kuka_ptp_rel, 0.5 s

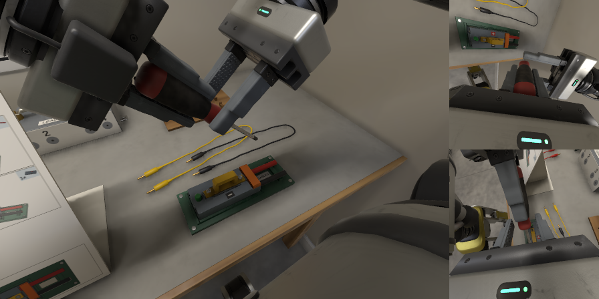R joints 134 76 -105 135 -42 62 150, 281 -124 238, 4 71 -70, 100 -5 0, 44. L joints 141 23 -109 119 -29 31 -113, 282 -101 255, -4 -70 -71, -4 -71 71, 29. Torso joints 341. Base. Head -30 47. Camera 109 -40 374, 59 -34 -73, -50 -86 0

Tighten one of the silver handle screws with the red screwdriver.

R: PTP_REL {A1 2.18, A2 4.19, A3 2.59, A4 -3.47, A5 2.82, A6 9.10, A7 -1.48}
L: GRIP(0.0)
